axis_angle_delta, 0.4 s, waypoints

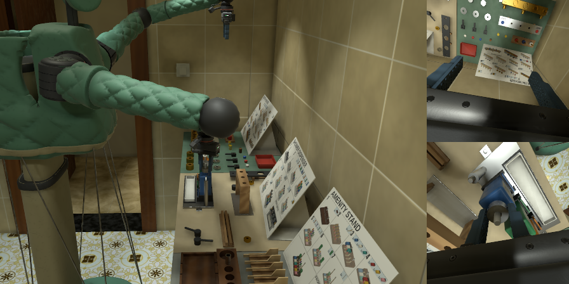R 552 29 157, 0 0 -100, -91 42 0, 32. L 673 619 664, 0 0 -100, 0 100 0, 110. Base. Camera 516 -1446 835, 4 93 -35, 100 -4 1

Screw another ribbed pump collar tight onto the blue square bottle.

right position: 0.0 0.0 0.0; rotation: -0.01 0.01 -1.00 8.8; gripper: 0.1
left position: 0.0 0.0 0.0
base: 0.0 0.0 0.0
